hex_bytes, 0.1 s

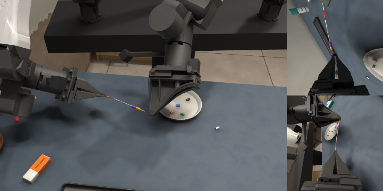R -90 454 467, 85 49 18, -27 71 -65, 0. L 21 445 412, -11 60 -79, 37 77 52, 5. Camera 525, 0 70 72, 100 -1 0

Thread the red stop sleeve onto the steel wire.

800800800800800800FFF7FC7F180080A7F67E1FFF
